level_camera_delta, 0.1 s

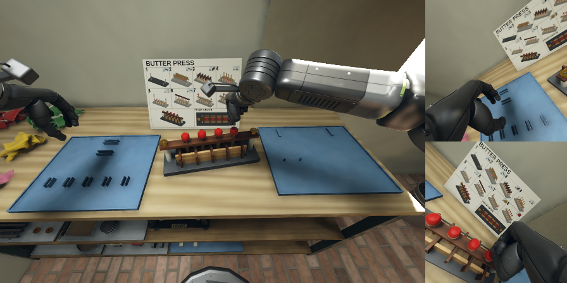R 59 328 408, 0 100 0, -16 0 99, 0, tips 21 44 81, 17 47 124, 7 44 74, -10 40 66, -22 38 60. L -377 259 303, 0 100 0, 16 0 -99, 36, tips 15 -21 124, 24 -72 126, 7 -72 125, -10 -40 66, -21 -39 59. Base. Head 6 37. Camera 497, -1 72 70, 100 1 0

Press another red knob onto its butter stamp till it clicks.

R469500493500500500500t500500500i499502500m500500500r500500500l499500501 L499500499500500500499t500500500i501500500m500500500r500500500l500500500 B500500500
